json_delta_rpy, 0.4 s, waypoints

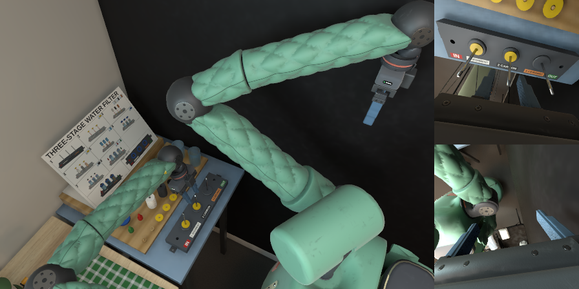R 102 -365 1522, 0 0 -100, 0 -100 0, 110. L 554 -161 1005, -33 -2 -94, 6 -100 0, 42. Base. Camera 133 316 2059, 34 -54 -77, -86 -51 -2

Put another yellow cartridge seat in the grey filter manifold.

{"right": {"position": {"x": 0.7, "y": 1.3, "z": 0.4}, "rotation": {"roll": -0.1, "pitch": 0.0, "yaw": 0.0}}, "left": {"position": {"x": 60.0, "y": 64.3, "z": 2.8}, "rotation": {"roll": 0.0, "pitch": 0.1, "yaw": 0.0}}}
